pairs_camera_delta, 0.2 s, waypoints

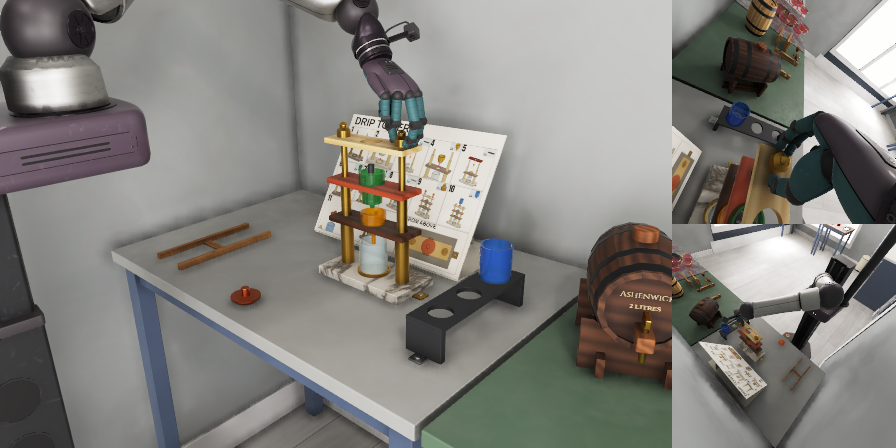R 116 -152 1026, 4 93 36, 51 29 -81, 32, tips 15 23 124, 23 71 125, 6 70 125, -10 40 63, -22 40 56. Base. Camera 526, -4 -93 -36

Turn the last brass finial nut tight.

position x=-1 y=+1 z=+0 rotation rx=-1.4 ry=-30.7 rz=-11.6 grip=-1 thumb thumb_x=+0 thumb_y=-1 thumb_z=+0 index index_x=+0 index_y=-1 index_z=+0 middle middle_x=+0 middle_y=+0 middle_z=+0 ring ring_x=+0 ring_y=+0 ring_z=+2 little little_x=+0 little_y=+0 little_z=+1 | base forward=+0 left=+0 turn_left=+0.0
